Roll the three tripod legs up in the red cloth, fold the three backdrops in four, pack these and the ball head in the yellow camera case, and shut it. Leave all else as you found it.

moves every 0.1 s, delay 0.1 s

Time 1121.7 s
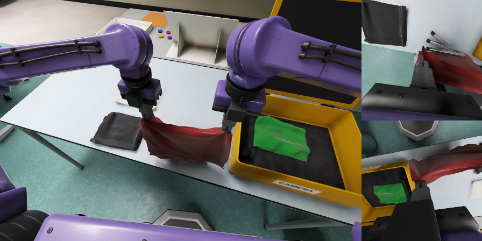C554 R534590307500600500404500527002e612549280 L479599324500600500596500472002e400547294 E506554

R501488503 L501488502500499500500
R501489502 L501490501
R500491501 L500492501
R500494501 L500495500
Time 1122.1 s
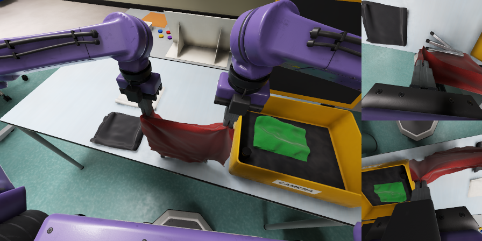C554 R534586308500600500404500527002e612547280 L479595325500600500596500473002e401545294 E506554

hold
L500498500
hold
hold
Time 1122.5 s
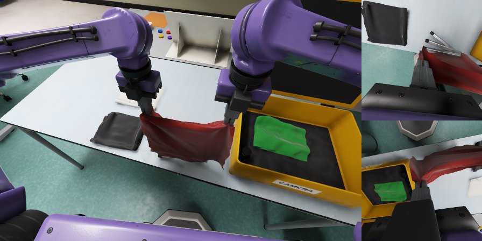C554 R534584309500600500404500527002e611546280 L479594325500600500596500473002e401544294 E506554

L500500500
hold
hold
hold
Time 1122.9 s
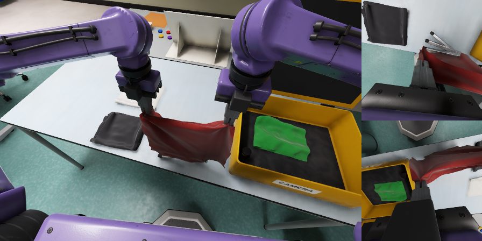C554 R534584309500600500404500527002e611546280 L479594325500600500596500473002e401544294 E506554

hold
hold
hold
R501501500 L501500500
